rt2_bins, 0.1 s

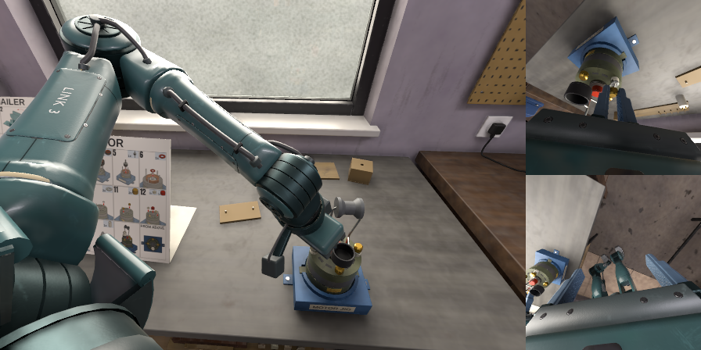R 351 -262 284, 1 0 -100, -37 -93 0, 110. L 384 118 157, 42 -11 -90, 25 97 0, 14. Base. Camera 102 48 526, 66 44 -61, 55 -83 0

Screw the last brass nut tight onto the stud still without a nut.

0 128 128 128 128 128 128 0 128 128 126 128 128 128 254 128 128 128
